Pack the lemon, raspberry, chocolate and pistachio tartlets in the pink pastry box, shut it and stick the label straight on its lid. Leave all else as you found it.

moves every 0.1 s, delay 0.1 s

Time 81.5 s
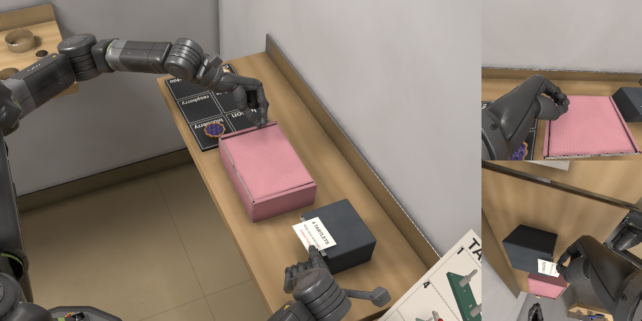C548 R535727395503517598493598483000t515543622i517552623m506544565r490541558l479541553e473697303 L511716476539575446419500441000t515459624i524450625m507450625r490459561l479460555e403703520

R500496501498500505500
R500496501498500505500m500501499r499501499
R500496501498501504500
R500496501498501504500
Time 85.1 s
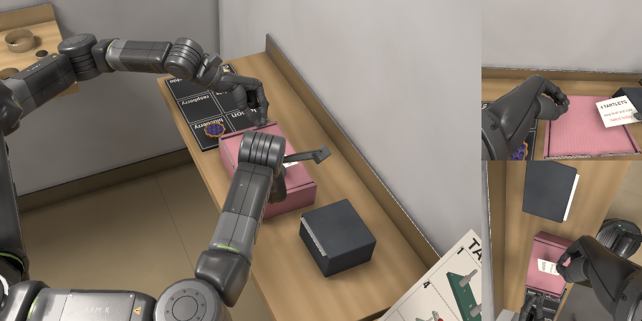C548 R517713438507548587511586451000t515543622i517552623m506545563r490542556l478541551e483678335 L511716477539575446419500441000t515459624i524450625m507450625r490459561l479460555e403703520

R487510527497499495500
R491511519
R493511514
R495507508
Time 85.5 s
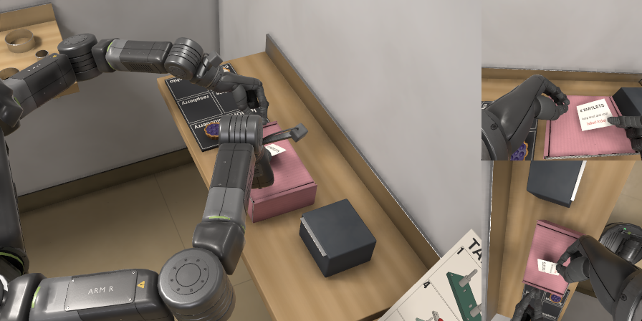C548 R513717449509551585518583448000t515543622i517552623m506545563r490542556l478541551e484676346 L511716477539575446419500441000t515459624i524450625m507450625r490459561l479460555e403703520

hold
R499499499
hold
hold
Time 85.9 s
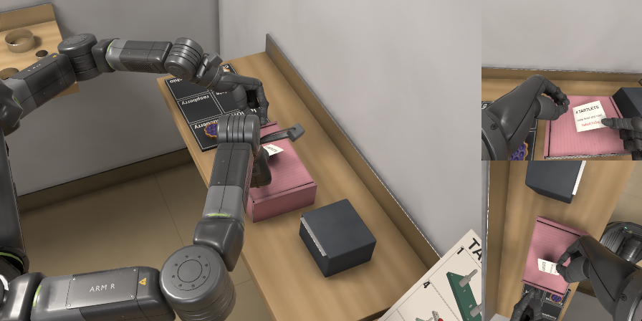C548 R512719450509551585517584448000t515543622i517552623m506545563r490542556l478541551e484677348 L511716477539574446419500441000t515459624i524450625m507450625r490459561l479460555e403703520

hold
hold
R500499498
hold
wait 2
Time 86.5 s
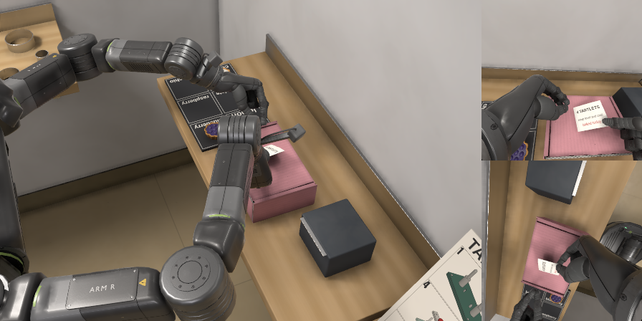C548 R512719450509551585517584448000t515543622i517552623m506545563r490542556l478541551e484677347 L511716477539575446419500441000t515459624i524450625m507450625r490459561l479460555e403703520

R498499499500503500500t507525487
R496499499499505501500
R495500500496505500500
R496502500494504498500
R498504501492503497500e497491516
